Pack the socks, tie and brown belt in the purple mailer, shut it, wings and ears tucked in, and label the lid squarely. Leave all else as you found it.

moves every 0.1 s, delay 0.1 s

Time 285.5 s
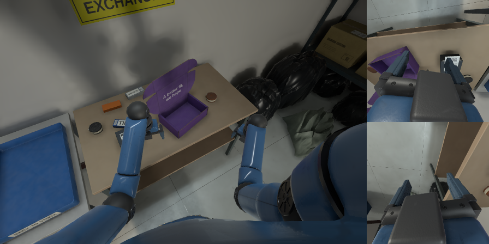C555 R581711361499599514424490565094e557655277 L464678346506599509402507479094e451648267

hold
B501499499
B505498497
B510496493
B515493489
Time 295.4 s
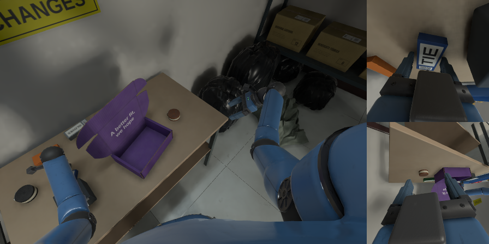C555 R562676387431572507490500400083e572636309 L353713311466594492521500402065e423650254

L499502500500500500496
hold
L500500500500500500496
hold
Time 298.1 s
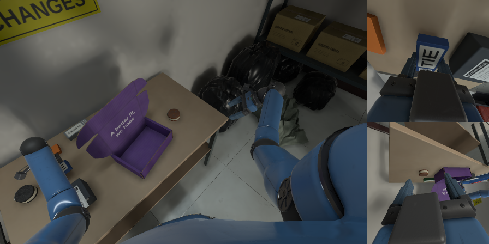C555 R562676387431572507490500400083e572636309 L355698310482598489576507436054e419648257

L505497502505468496500
L506496502505468496500
L506496503504468497500
L506497503504468497500
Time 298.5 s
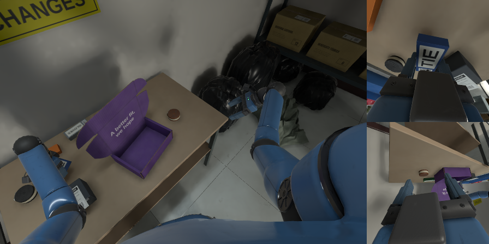C555 R562676387431572507490500400083e572636309 L357697311493599491598505480054e416646258

L506497503504468497500
L506496503503468497500
L507496503503468498500
L507497503503468498500
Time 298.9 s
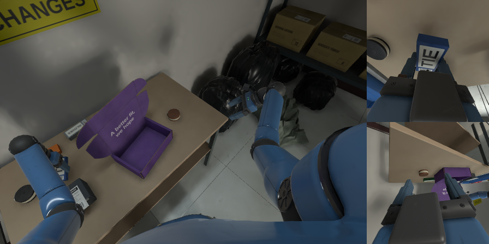C555 R562676387431572507490500400083e572636309 L360695313500600495596501530054e415645259

L507497503502468498500
L506496503502471498500
L505497503502475498500
L505498502502476498500
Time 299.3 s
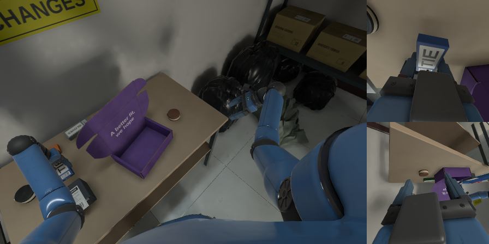C555 R562676387431572507490500400083e572636309 L363694314505600499572497569054e415646258

L505497502502474499500
L506496502501471499500
L507496503502469498500
L507496503502468498500
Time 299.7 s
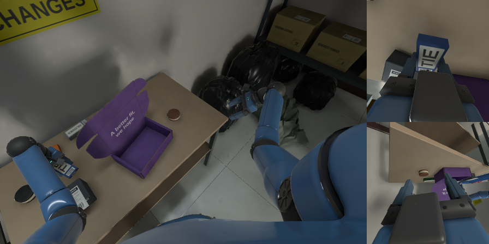C555 R562676387431572507490500400083e572636309 L365693316506600504537494593054e416647257

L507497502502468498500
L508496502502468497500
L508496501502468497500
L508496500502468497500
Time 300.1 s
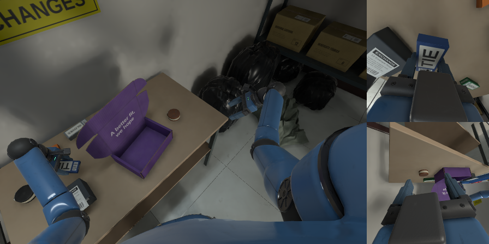C555 R562676387431572507490500400083e572636309 L368691317506599510488490599054e419649254

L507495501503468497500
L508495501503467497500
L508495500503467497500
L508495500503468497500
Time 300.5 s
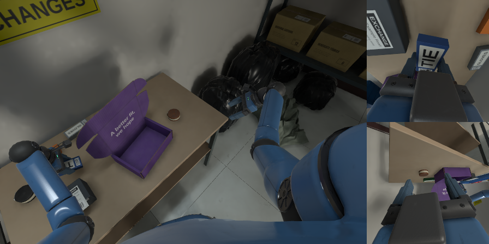C555 R562676387431572507490500400083e572636309 L372690317504598517442488580054e422651251

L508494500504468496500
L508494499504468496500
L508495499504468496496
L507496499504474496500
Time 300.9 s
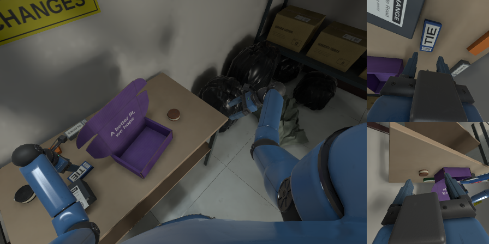C555 R562676387431572507490500400083e572636309 L375687317499597523410489542050e427653247

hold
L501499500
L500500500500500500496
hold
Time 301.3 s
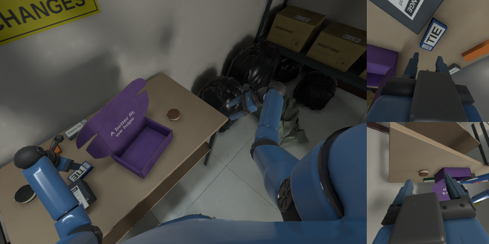C554 R562676388431572507490500400083e572636310 L377686317497597526404490526042e429654245

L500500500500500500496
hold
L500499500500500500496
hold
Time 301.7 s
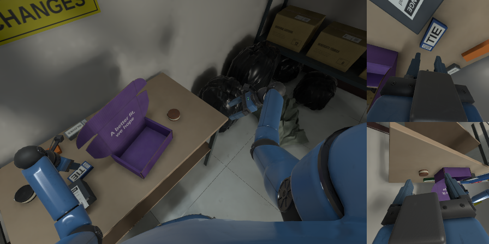C555 R562676387431572507490500400083e572636310 L377686317497597526404490526034e429654245

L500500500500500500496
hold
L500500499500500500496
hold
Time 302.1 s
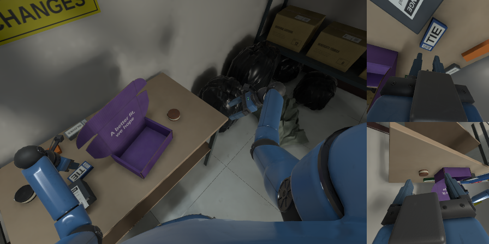C555 R562676387431572507490500400083e572636309 L377686317497597526404490526026e429654245

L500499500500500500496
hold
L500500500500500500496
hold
